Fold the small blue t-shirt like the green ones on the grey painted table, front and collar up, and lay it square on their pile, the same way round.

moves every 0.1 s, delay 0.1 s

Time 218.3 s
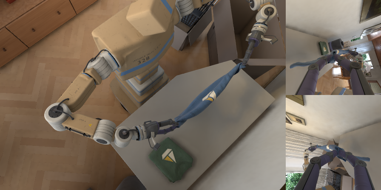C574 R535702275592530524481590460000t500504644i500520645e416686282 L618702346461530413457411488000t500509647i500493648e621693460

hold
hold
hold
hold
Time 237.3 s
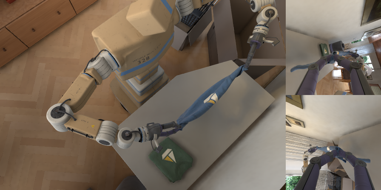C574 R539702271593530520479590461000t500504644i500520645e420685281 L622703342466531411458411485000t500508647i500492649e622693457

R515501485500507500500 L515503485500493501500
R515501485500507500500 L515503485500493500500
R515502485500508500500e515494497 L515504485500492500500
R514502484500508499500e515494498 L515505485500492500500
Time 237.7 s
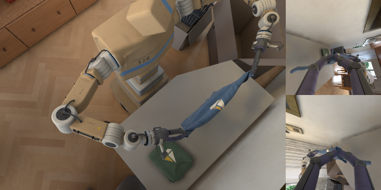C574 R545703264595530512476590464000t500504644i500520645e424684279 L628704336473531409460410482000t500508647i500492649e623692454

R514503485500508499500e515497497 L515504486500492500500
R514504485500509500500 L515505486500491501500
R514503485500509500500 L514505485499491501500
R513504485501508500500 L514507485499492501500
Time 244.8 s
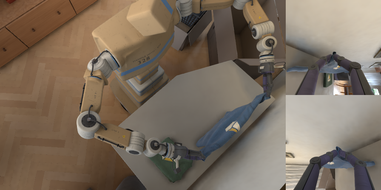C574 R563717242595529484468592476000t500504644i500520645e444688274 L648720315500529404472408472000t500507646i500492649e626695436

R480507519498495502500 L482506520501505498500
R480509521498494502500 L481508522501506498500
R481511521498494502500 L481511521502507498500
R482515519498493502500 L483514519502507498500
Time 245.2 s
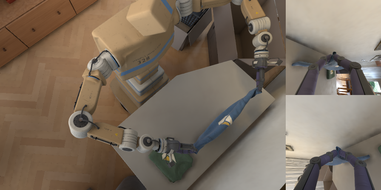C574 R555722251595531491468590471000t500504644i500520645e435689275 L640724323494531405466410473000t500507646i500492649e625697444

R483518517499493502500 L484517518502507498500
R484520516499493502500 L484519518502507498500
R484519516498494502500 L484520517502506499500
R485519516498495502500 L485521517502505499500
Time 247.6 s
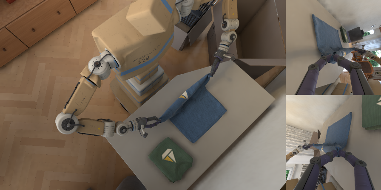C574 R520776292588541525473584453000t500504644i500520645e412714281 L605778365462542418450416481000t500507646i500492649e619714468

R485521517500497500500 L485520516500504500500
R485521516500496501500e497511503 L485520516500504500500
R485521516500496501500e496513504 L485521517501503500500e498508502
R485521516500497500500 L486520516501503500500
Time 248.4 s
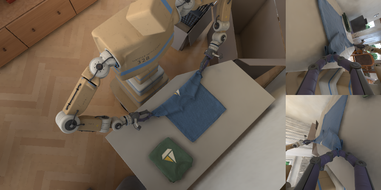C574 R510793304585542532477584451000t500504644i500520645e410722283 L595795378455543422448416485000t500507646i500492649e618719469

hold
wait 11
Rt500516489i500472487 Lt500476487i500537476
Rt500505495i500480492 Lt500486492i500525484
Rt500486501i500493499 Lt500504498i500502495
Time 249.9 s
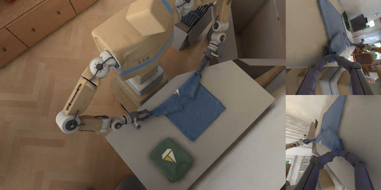C574 R509794305585542532476584451000t500504644i500520645e410722283 L594795378454542422448416485000t500507646i500492649e618719469

Rt500476502i500503501 Lt500515500i500487498
Rt500475502i500507502 Lt500517500i500485498
Ri500508502 Lt500513501i500485500
Rt500494501i500503501 Lt500505500i500493500
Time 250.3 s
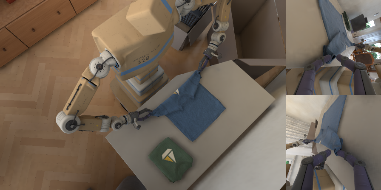C574 R509794305585542532476584451026t500479646i500521646e410722283 L594795378454542422448416485024t500522646i500481646e618719469

Lt500501500
Rt500501500 Lt500499500
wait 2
R494499498i500501500 L502498505
R489498496t500498500i500502500 L505497510500499501500t500502500i500498500
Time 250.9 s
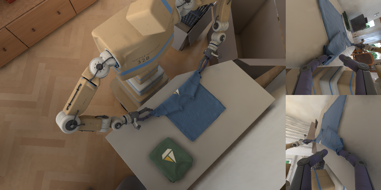C574 R508794305585542532476584451030t500476646i500523647e410722283 L595795379454542422448416485030t500523646i500477646e618719469

R485493494502501500500 L508491513501499502500
R484488493504502501500 L508486514502498503500
R489489495507505505500 L506487509506495505500
R497492499509508509500t500499500i500501500 L502492503510492508500t500501500
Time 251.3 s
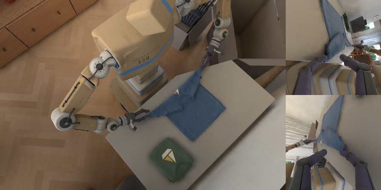C574 R503790302585543532472586457034t500475646i500525647e404719286 L598791383456544422453414479034t500525646i500475646e615716475

R501494500510509511500 L500494499511491510500
R502494500511510511500 L499494498512490510500i500499500
R502493500511510511500 L499493498512490510500
R502492500511510511500i500501500 L499491498512491510500t500501500
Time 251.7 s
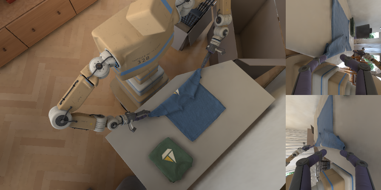C574 R504789302581551527454586476035t500474646i500525647e402717287 L598789383460551424469414458035t500526646i500474646e613714477

R502492500511509511500 L500491497512491510500
R503492500511509511500 L500491496512491510500
R504491500511510511500 L500491495512490510500
R505491500511510511500t500499500i500501500 L500490495512490509500i500499500
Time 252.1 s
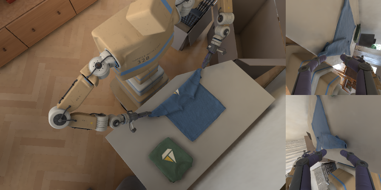C574 R505786302577558526441581495036t500474646i500526647e402715287 L599787381462558428485419443036t500527646i500474646e613713478

R505490500511509511500 L500490495512490510500
R506490499511509511500t500499500 L499489494512491510500t500501500
R506490500511509511500 L499489494512491510500
R506489500511510511500t500499500 L499488493512491510500i500499500
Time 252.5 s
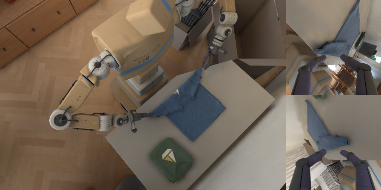C574 R507782301570566526429568518038t500473646i500527647e406713284 L599783379463566435507432427038t500528646i500473646e615712475

R507488500511510511500e515490490 L500488493512490510500
R507489499511510511500i500501500 L499488493512490510500t500501500
R508489499511509511500 L499488492512491510500
R508489500511509510500 L499488492512491509500
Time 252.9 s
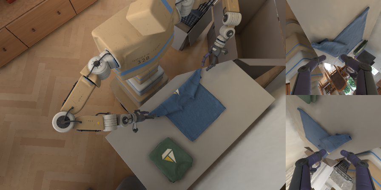C574 R510778301564572528424552539039t500472646i500527647e413710280 L599778376462572442527448419039t500528646i500473646e618711470

R506490500509508508500 L499490493510493507500
R504493500507506507500 L499492495507494506500
R502495501
L499498500501499501500
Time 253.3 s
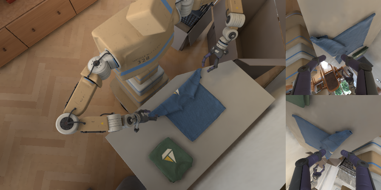C574 R513776300559575530424540550039t500472646i500528647e417708277 L599775373461575446538460417040t500529646i500472646e620709465

R499499501500500500500
hold
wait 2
L497498495501503498500
L494498489503506495500i500499500e511493477
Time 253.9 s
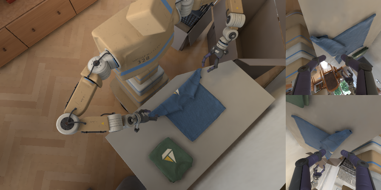C574 R513776300559575530423540550039t500472646i500528647e418708277 L598776374461575447537460416040t500529646i500472646e621709464

L491499481504510492500e515489464
L490499476505512490500e516488454
L489499475506514489500
L489499476506514488500
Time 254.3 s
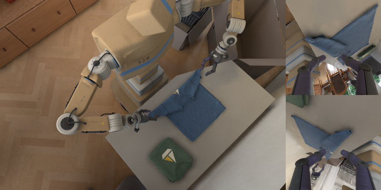C574 R513776300559575530423540550039t500472646i500528647e418708277 L595776365463582457519462410040t500529646i500472646e626705446

L489501477506514488500
L489500478506514489500
L490501478506514489500
L491501479506513488500t500501500
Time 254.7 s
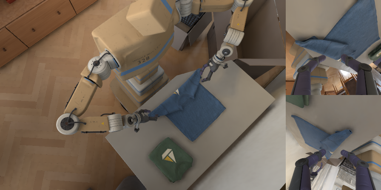C574 R512776300559575530423540550039t500472646i500528647e417708277 L591777356470591472494469405041t500529646i500472646e626699424

L491502481506514488500
L492502483506514489500
L492502484506513489500
L492503484505514489500
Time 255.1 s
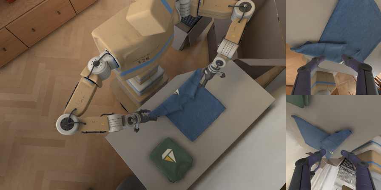C574 R512776300559575530423540550039t500472646i500528647e417708278 L588778349479596484473478406041t500529646i500472646e621695409

L491505482504515490500
L491508480503516492500
L491512479503517494500
L492516480503518495500
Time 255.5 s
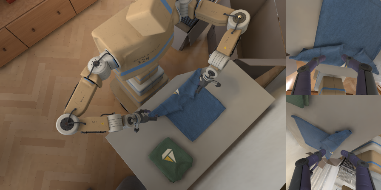C574 R512776300559575530424540550039t500472646i500528647e417708278 L584781341491599493451489413041t500530646i500472646e611693393

L492519482502518495500
L493520484502518495500
L495517490501514496500
L498513495501510497500
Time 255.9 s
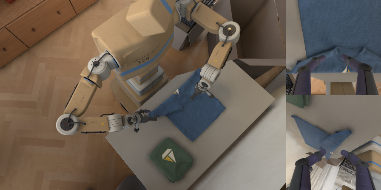C574 R512776300559575530424540550039t500472646i500528647e417708277 L581790333497600500428498431041t500530646i500472646e599697379

L499507499500505498500
hold
hold
hold
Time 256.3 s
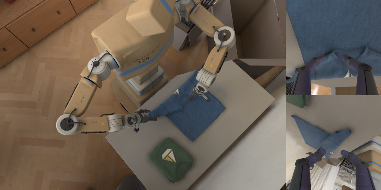C574 R512776300559575530423540550039t500472646i500528647e418708277 L580793331500600500424500435041t500530646i500472646e597698377

hold
hold
L501499502
hold
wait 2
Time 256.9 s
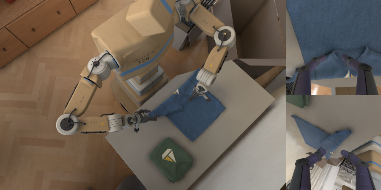C574 R512776300559575530424540550039t500472646i500528647e417708277 L580793332500600500424500435041t500530646i500472646e597698377

L499501501
L499503501
L499506502
L500508502
L500509502
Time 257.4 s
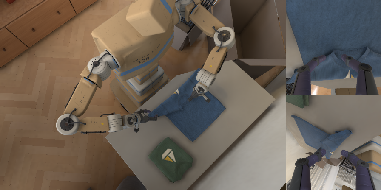C574 R512776300559575530424540550039t500472646i500528647e417708277 L580795332500600500424500435041t500530646i500472646e597700377

L499509502
L499506502
L500504502
hold
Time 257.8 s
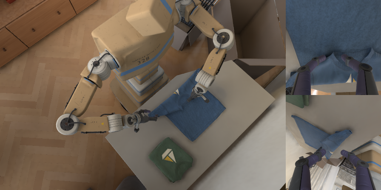C574 R512776300559575530424540550039t500472646i500528647e417708277 L580798332500600500424500435041t500530646i500472646e597702376

L500500501
hold
hold
Lt500495500i500505500
hold
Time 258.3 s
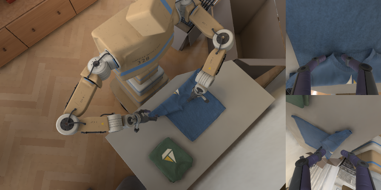C574 R512776300559575530424540550039t500472646i500528647e417708277 L580799332500600500424500435041t500529646i500472646e597702376

Lt500495500
Lt500495500i500505500
Lt500495500i500505500
Lt500495500
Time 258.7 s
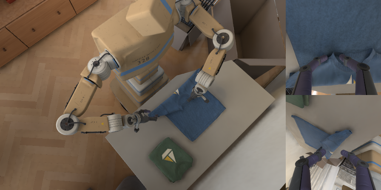C574 R512776300559575530424540550039t500472646i500528647e417708277 L580799332500600500424500435030t500523646i500477646e597702376

Lt500495500i500505500
Lt500495500i500505500
Lt500495500i500505500
Lt500495500i500505500
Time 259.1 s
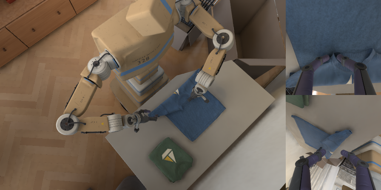C574 R512776300559575530424540550039t500472646i500528647e417708277 L580799332500600500424500435018t500517646i500482647e597702376

Lt500495500i500505500
Lt500495500i500505500
Lt500495500i500505500
Lt500495500i500505500
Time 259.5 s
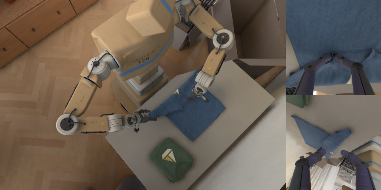C574 R512776300559575530424540550039t500472646i500528647e417708277 L580799332500600500424500435005t500510646i500489647e597702376

Lt500495500i500505500
Lt500495500i500506500
Lt500494499i500507499
Lt500497499i500504499
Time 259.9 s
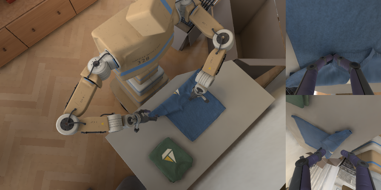C574 R512776300559575530424540550039t500472646i500528647e417708277 L580799332500600500424500435000t500507648i500491648e597702376

Lt500488494i500517492
Lt500480489i500528484
Lt500474485i500536477
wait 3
L499494502
L499488503
L498482504
L496478506
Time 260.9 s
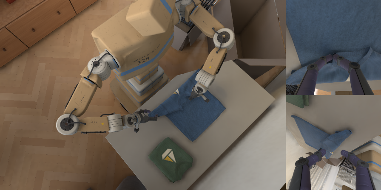C574 R512776300559575530424540550039t500472646i500528647e417708277 L580795332500600500424500435000t500507647i500491648e598700377

L494477508
L493477510
L491479511501500500500
L490481513503500501500
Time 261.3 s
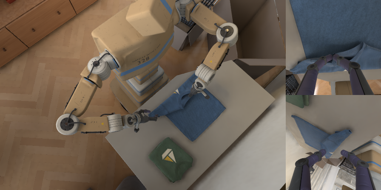C574 R512776300559575530424540550039t500472646i500528647e417708277 L577787335500600500424500435000t500507647i500491648e599695379

L488483514503500502500e499487503
L487485516503500503500
L486487517504500503500
L486488517504500504500
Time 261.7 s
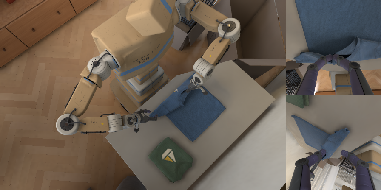C574 R512776300559575530424540550039t500472646i500528647e417707277 L572781341497600504424500435000t500507647i500491648e599690381

L485490517504500503500
L485491517503500503500e499494502
L484494518504500504500e498491502
L484497519504500504500e499494502
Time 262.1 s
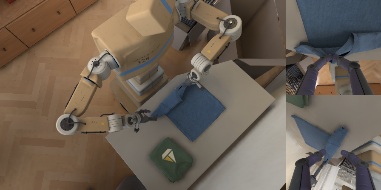C574 R512776300559575530423540550039t500472646i500528647e417708277 L565777349492599510424500435000t500507647i500491648e600686383

L484499519505500504500
L485501518505500504500
L488503514504500504500
L491505511503500503500
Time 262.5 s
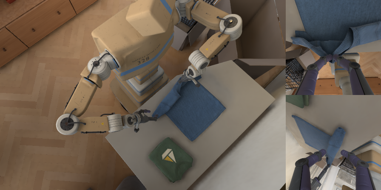C574 R512776300559575530424540550039t500472646i500528647e417708277 L560777355488598515424501435000t500507647i500491648e600686383

hold
hold
L500499501
hold
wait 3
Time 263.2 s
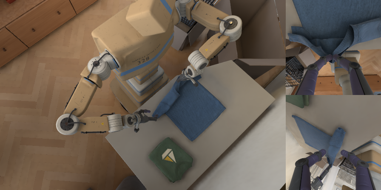C574 R512776300559575530424540550039t500472646i500528647e417708277 L558779357486597518424501435000t500507647i500491648e600688383

R505499503502501502500
R511500505505503504500i500499500
R518501507508504507500
R522502508510505509500t500501500i500498500
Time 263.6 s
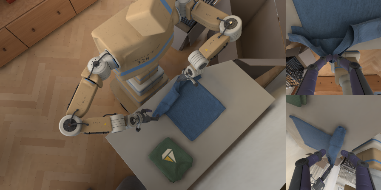C574 R516776302556576534423532556039t500472646i500527647e424707275 L558779357486597518424501435000t500507647i500491648e600688383

R524502509512506510500i500499500
R524503509512507510500i500498500e538497493
R523503509513507511500t500501500i500499500
R523504509513507512500i500498500
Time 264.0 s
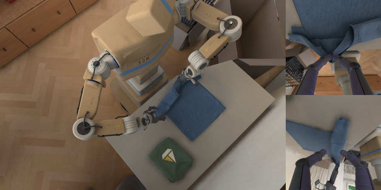C574 R525778304550576541425513565036t500473646i500526647e435707272 L558779357486597518424501435000t500507647i500491648e600688383

R522505510514507512500t500504499i500494498
R520505509513507511500t500501500i500499500
R517505509514507511500t500503500i500495499
R515505509513507511500t500500501i500502501
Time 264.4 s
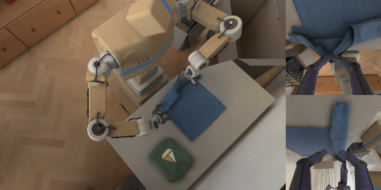C574 R535781308541574554433484573030t500475646i500522646e452709271 L558779357486597518424501435000t500507647i500491648e600688383

R516508511513505510500
R516511514512502509500
R515513515513501509500
R513514515513501509500
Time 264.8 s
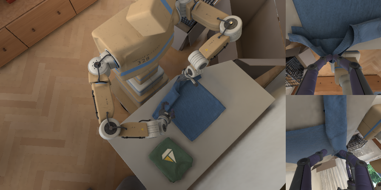C574 R541785313533567566440461570032t500475646i500524647e465715274 L558779357486597517424501435000t500507647i500491648e600688383

R512516515513502509500
R510515515513502508500
R508514517508501505500
R505513519503500502500
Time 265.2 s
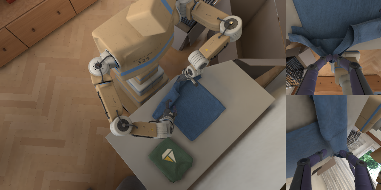C574 R546792319528558577447443562032t500475646i500524647e475723278 L558779357486597517424501435000t500507647i500491648e600688383

R502509518
R499505514
R499501507
R499500503
